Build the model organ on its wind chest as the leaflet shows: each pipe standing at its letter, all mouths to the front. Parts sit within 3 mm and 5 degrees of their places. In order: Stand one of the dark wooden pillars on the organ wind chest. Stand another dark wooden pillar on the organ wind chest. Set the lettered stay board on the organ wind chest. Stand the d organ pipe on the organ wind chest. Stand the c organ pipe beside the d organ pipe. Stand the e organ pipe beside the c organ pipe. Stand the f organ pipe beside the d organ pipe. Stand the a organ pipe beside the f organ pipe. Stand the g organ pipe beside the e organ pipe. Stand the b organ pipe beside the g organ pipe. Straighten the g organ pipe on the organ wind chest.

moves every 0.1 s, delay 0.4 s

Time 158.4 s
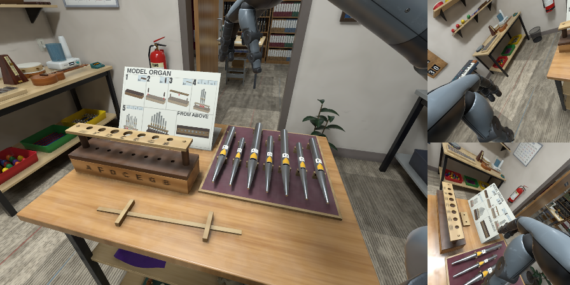C533 R514524366500600500456500590096t517487622i529606623m506607625r487540571e592527311 L358549273500600501570501428068t517496624i527411625m506411625r487460566e381561187 E475533

R516512513501493501500t500510501i499486500m500488500
R524520518502490502500t500511500i499488500m500488500
R529529522502488503500t500510500i499488500m500488500
R530535524502486503500t500511500i499487500m500488500
R530539524502486503500t500512500i499488500m500488500
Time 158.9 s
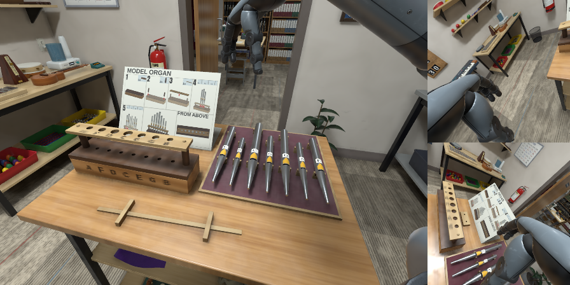C533 R516526368500600500453500588085t517495624i528596625m506598625r487540566e596529309 L358549273500600501570501428068t517496624i527411625m506411625r487460566e381561187 E475533

R529540523502486503500t500511500i499490500m500488500 L500500500
R530541522502485503500t500510500i500495500m500495500
R531541521503485503500t500508500i500497500m500495500
R531541520503485502500t500504499i500496499m500496499
R531541519502485501500t500499500i500499500m500499500
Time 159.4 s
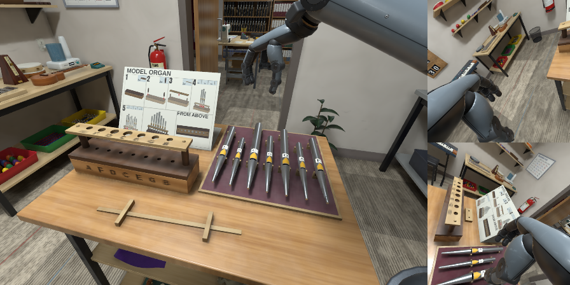C533 R531544380494600503433494574050t517512624i526577625m506579625r487540566e605531298 L358549273500600501570501428068t517496624i527411625m506411625r487460566e381561187 E475533

R531541519501484501500t500502500i500499500m500499500
R532541518501484500500t501513498i500495500m500495499r500501498
R532541516502484500500t500502500i500500501m500499500r500501500e491509519
R531541514502485500500i500502500m500501500r500500501
R526540512501488499500t499494501
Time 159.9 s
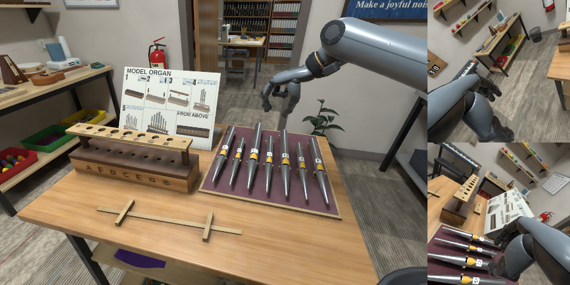C533 R549568394488599504413487548036t517520624i526572624m506573624r487540566e605534299 L358549273500600501570501428068t517496624i527411625m506411625r487460566e381561187 E475533

R520540508500492499500
R512530505500495499500
R506520503
R502510501
R500503500
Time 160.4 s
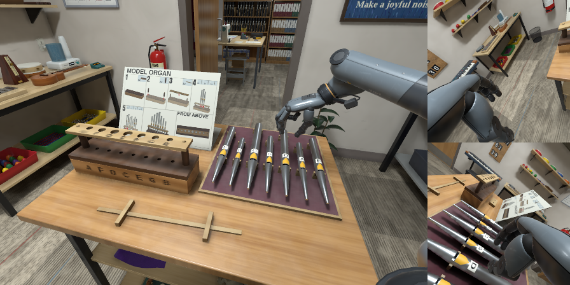C533 R563589401486599503405486526033t517522624i526572624m506572624r487540567e600541309 L358549273500600501570501428068t517496624i527411625m506411625r487460566e381561187 E475533

hold
hold
R498505501
R496511502501500501500
R494518502
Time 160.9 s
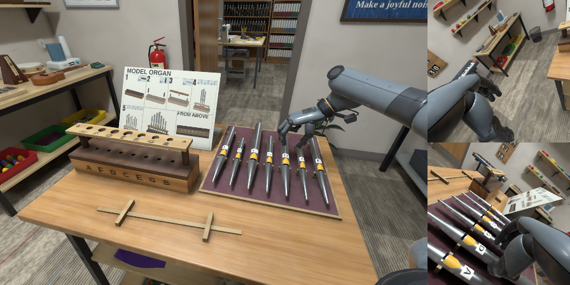C533 R565597402487599503404487524034t517521624i526572624m506572624r487540567e599544311 L358549273500600501570501428068t517496624i527411625m506411625r487460566e381561187 E475533

R494522502
R496520501
R499515500
R499508500
hold
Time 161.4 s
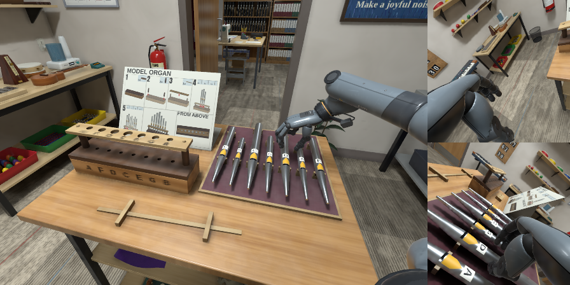C533 R563604403486599504404485523034t517521624i526572624m506572624r487540567e598546313 L358549273500600501570501428068t517496624i527411625m506411625r487460566e381561187 E475533

hold
hold
Rt500506500i500496500m500496500
hold
Rt500506500i500496500m500496500
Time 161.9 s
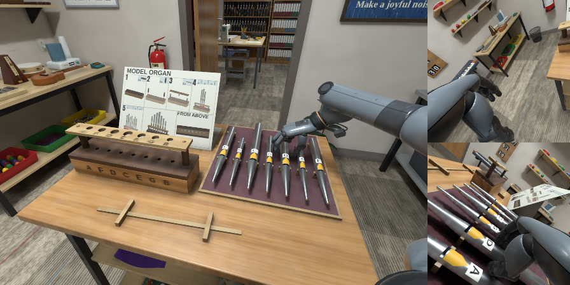C533 R562608403486599504404486524034t517521624i526572624m506572624r487540567e598548313 L358549273500600501570501428068t517496624i527411625m506411625r487460566e381561187 E475533

Rt500505500i500496500m500496500
Rt500505499i500498500m500498500
Rt501515495i500493498m500494497r500500497
Rt503525491i499489497m500489496
Rt503527490i499487496m500487495r500500497
R500498500i499486496m500486495r500500497
R500494500r500500497
